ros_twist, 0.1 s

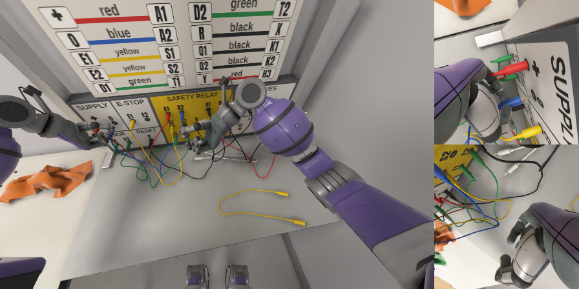R 393 98 1044, -36 93 -8, 5 -7 -100, 11, tips 17 28 106, 17 65 108, 7 44 74, -10 40 66. L 480 355 990, 52 -74 -43, 10 -45 89, 0, tips 17 -36 106, 19 -57 108, 6 -45 63, -10 -44 56. Base. Head 0 52. Camera 137 0 1362, 62 0 -79, 0 -100 0

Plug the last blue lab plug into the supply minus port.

right_twist: {linear: {x: 0.000, y: 0.000, z: 0.000}, angular: {x: 0.00, y: 0.00, z: 0.00}}
right_gripper: {position: 0.012}
right_thumb: {thumb_x: 0.000, thumb_y: 0.000, thumb_z: 0.000}
right_index: {index_x: 0.000, index_y: 0.000, index_z: 0.000}
right_middle: {middle_x: 0.000, middle_y: 0.000, middle_z: 0.000}
right_ring: {ring_x: 0.000, ring_y: 0.000, ring_z: 0.000}
left_twist: {linear: {x: 0.015, y: 0.003, z: 0.000}, angular: {x: 0.00, y: 0.00, z: 0.00}}
left_gripper: {position: 0.000}
left_thumb: {thumb_x: 0.000, thumb_y: 0.000, thumb_z: 0.000}
left_index: {index_x: 0.000, index_y: 0.000, index_z: 0.000}
left_middle: {middle_x: 0.000, middle_y: 0.000, middle_z: 0.000}
left_ring: {ring_x: 0.000, ring_y: 0.000, ring_z: 0.000}
cmd_vel: {linear: {x: 0.000, y: 0.000}, angular: {z: 0.00}}
head: {pan: 0.00, tilt: 0.00}
